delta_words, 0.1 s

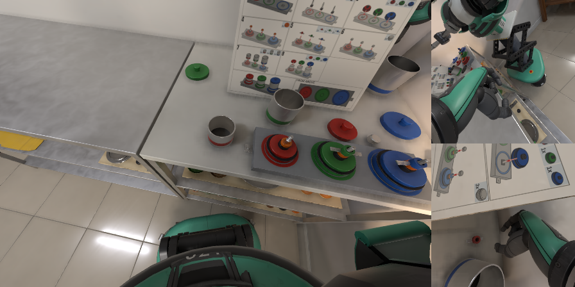R 534 249 524, 22 96 20, -66 0 75, 19, tips 15 23 124, 16 70 125, 6 43 75, -10 40 66, -21 39 60. L -427 240 141, 1 100 1, -88 0 47, 21, tips 16 -22 106, 17 -73 108, 6 -44 74, -9 -40 66, -21 -39 59. Base. Camera 350, 3 87 49, 100 -4 0

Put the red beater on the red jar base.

R left 6 down 31 near 8 ccw 1t500500500i500500500m500500500r500500500l500500500 L right 0 open 1t500501500i500500499m500500500l500500500 B500500500
